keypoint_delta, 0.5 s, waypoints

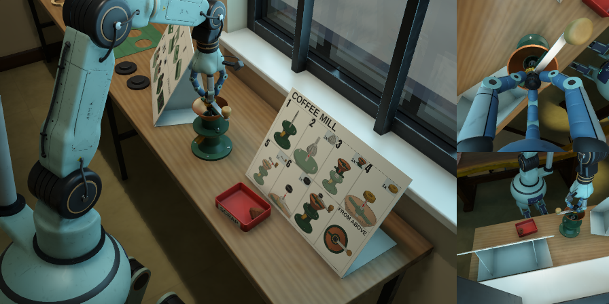R -58 780 1108, 0 100 0, -79 0 -61, 26, tips 0 -21 147, 18 11 147, -19 11 147. Camera 988, 0 67 74, 100 1 0

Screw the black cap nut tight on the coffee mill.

R500500499487500484512500518t500516492i480489489m519489490
